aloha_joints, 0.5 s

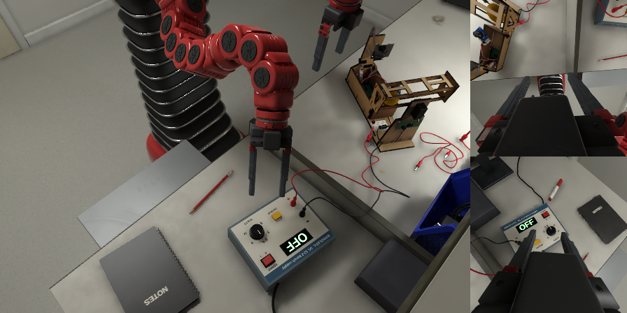R joints -19 14 27 23 16 -37 46, 708 -336 1047, 43 -46 -78, -73 -68 0, 52. L joints 38 37 -36 6 23 -40 44, 594 -11 1146, 0 0 -100, 0 -100 0, 80. Torso joints 751. Camera 906 -629 1684, -40 40 -83, 70 72 1
[0.664, 0.645, -0.626, 0.105, 0.397, -0.692, 0.767, 1.00, -0.336, 0.247, 0.467, 0.396, 0.275, -0.641, 0.807, 0.65, 0.751]

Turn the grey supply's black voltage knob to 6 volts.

done
